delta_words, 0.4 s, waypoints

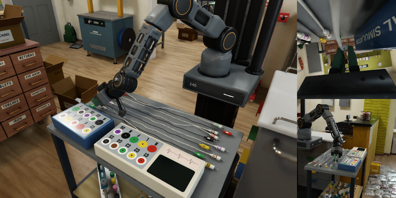R -222 470 737, -72 63 30, -39 0 -92, 11. Base. Camera 1372, 0 53 85, 100 -1 0

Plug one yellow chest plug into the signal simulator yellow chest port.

R left 9 up 51 near 31 tipnear 12 cw 15 tipright 20 close 3 B500500500
